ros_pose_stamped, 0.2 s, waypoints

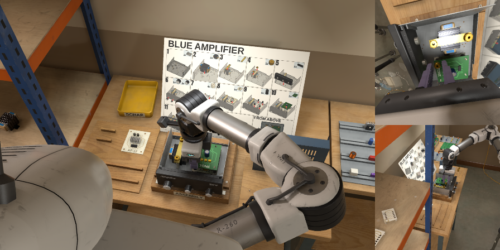R 647 -46 88, 1 1 -100, 100 5 1, 23. Base. Camera 75 -190 961, 61 17 -77, 21 -98 -4
pose: {position: {x: 0.6465, y: -0.0461, z: 0.0882}, orientation: {x: 0.687, y: 0.726, z: 0.005, w: 0.000}}
gripper: {position: 0.0229}
base: {forward: 0.0000, left: 0.0000, turn_left: 0.000}

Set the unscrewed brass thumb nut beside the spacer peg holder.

pose: {position: {x: 0.6464, y: -0.0454, z: 0.0883}, orientation: {x: 0.768, y: 0.641, z: 0.001, w: -0.002}}
gripper: {position: 0.0069}
